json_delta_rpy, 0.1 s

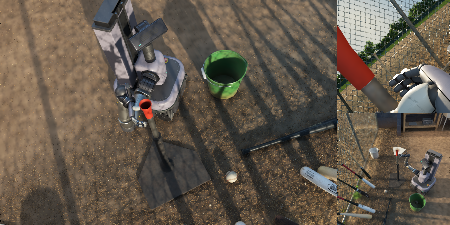R 263 -491 727, 100 -2 2, -2 -100 0, 46, tips 12 10 105, 18 69 106, 3 68 105, -10 69 102. Camera 696 -1018 2029, -23 39 -89, 94 33 -10

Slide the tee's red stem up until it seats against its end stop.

{"arm": {"position": {"x": 8.5, "y": 0.1, "z": 0.1}, "grip": 0.48, "thumb": {"thumb_x": 0.0, "thumb_y": 1.4, "thumb_z": 0.0}, "index": {"index_x": 0.0, "index_y": -2.2, "index_z": 0.0}, "middle": {"middle_x": 0.0, "middle_y": -1.8, "middle_z": 0.0}, "ring": {"ring_x": 0.0, "ring_y": -1.8, "ring_z": 0.0}}}
